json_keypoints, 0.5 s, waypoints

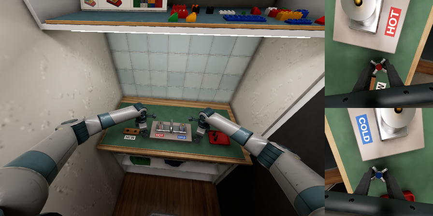R 642 -200 32, 0 0 -100, 93 -38 0, 37. L 647 190 33, 0 0 -100, -94 -35 0, 37. Base. Camera 139 8 820, 71 7 -70, 9 -100 0
{"right": {"points": [642.3, -200.2, 152.4, 616.0, -189.5, 32.5, 668.6, -210.7, 32.4]}, "left": {"points": [646.8, 190.1, 152.7, 620.2, 180.1, 32.7, 673.3, 199.9, 32.7]}, "base": [0.0, 0.0, 0.000]}

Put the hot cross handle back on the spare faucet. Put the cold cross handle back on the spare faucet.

{"right": {"points": [673.4, -135.4, 264.9, 655.1, -120.9, 144.9, 692.1, -149.5, 144.9]}, "left": {"points": [676.1, 126.5, 265.0, 657.5, 112.4, 145.0, 695.1, 140.0, 145.0]}, "base": [0.1, 0.1, 0.000]}
